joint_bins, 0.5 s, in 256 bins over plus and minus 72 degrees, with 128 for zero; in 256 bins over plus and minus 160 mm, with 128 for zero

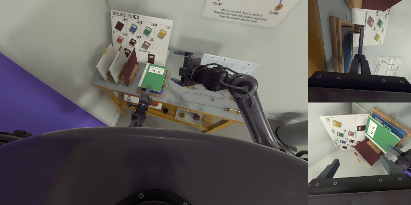R joints 7 34 -15 128 -49 -37 -9, 502 -66 280, 67 56 -50, -60 0 -80, 110. L joints -5 14 -45 77 37 18 -70, 516 66 56, 98 -20 0, 0 0 100, 5. Torso joints 777. Base. Camera 115 4 706, 42 3 -91, 8 -100 0

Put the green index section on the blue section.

128 128 128 128 128 128 128 255 128 128 128 128 127 126 128 1 128 128 128 128
